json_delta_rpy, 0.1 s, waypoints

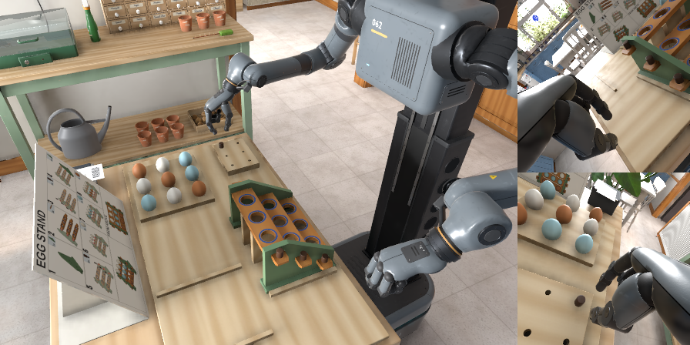R 463 -381 93, 0 16 -99, 96 -26 -4, 12, tips 16 26 124, 25 66 124, 6 43 75, -13 40 67. L 431 389 155, 13 -4 -99, -94 32 -13, 10, tips 17 -27 123, 25 -64 125, 6 -44 75, -13 -40 66. Base. Camera 840 681 812, -34 -69 -63, -89 45 -2

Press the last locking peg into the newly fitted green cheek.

{"right": {"position": {"x": 1.2, "y": 2.6, "z": -3.5}, "rotation": {"roll": 0.1, "pitch": 0.3, "yaw": -0.5}, "thumb": {"thumb_x": -0.3, "thumb_y": 0.3, "thumb_z": -0.2}, "index": {"index_x": 0.5, "index_y": 0.0, "index_z": 0.0}, "middle": {"middle_x": 0.0, "middle_y": 0.0, "middle_z": 0.1}, "ring": {"ring_x": 0.0, "ring_y": 0.0, "ring_z": 0.1}}, "left": {"position": {"x": 0.6, "y": -0.1, "z": -0.2}, "rotation": {"roll": 0.0, "pitch": 0.1, "yaw": 0.6}, "thumb": {"thumb_x": 0.2, "thumb_y": 0.3, "thumb_z": 0.0}, "index": {"index_x": -0.3, "index_y": -0.6, "index_z": 0.0}, "middle": {"middle_x": 0.0, "middle_y": 0.0, "middle_z": 0.1}, "ring": {"ring_x": -0.2, "ring_y": 0.0, "ring_z": 0.1}}}
